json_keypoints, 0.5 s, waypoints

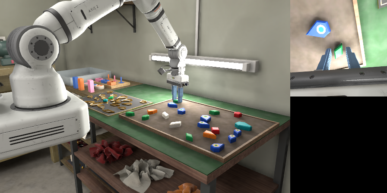R 678 107 30, 0 0 -100, 7 100 0, 33. Base. Camera -53 -733 355, 53 81 -27, 83 -55 -3
{"arm": {"points": [677.6, 106.9, 150.0, 676.1, 80.2, 30.1, 679.6, 133.4, 30.0]}, "base": [0.0, 0.0, 0.000]}

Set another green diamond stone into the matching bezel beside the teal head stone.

{"arm": {"points": [678.6, 107.7, 150.2, 677.8, 93.0, 30.2, 679.4, 122.3, 30.2]}, "base": [-0.3, 0.0, 0.000]}
